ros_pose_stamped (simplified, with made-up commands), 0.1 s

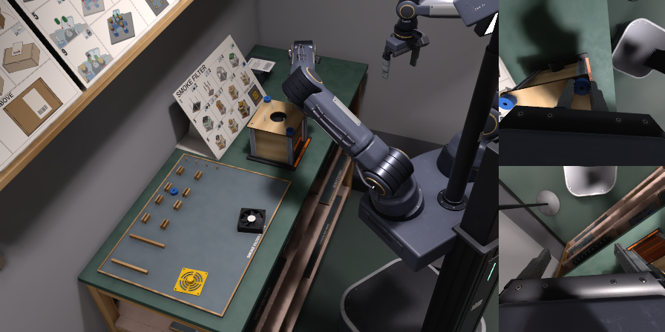R 362 -106 328, 0 0 -100, 0 100 0, 110. L 546 147 173, -1 0 -100, -96 -29 1, 25. Base. Camera -674 1019 1345, 64 -33 -70, -52 -85 -7
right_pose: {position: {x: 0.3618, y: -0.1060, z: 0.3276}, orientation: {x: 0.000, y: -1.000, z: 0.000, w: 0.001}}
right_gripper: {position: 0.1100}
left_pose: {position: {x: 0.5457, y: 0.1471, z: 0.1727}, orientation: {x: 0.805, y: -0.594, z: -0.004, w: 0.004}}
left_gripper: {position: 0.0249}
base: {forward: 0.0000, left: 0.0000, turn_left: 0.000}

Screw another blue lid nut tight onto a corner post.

right_pose: {position: {x: 0.3619, y: -0.1057, z: 0.3276}, orientation: {x: 0.000, y: -1.000, z: 0.000, w: 0.000}}
left_pose: {position: {x: 0.5459, y: 0.1466, z: 0.1719}, orientation: {x: 0.637, y: -0.771, z: -0.002, w: 0.005}}
left_gripper: {position: 0.0004}
base: {forward: 0.0001, left: -0.0001, turn_left: 0.000}
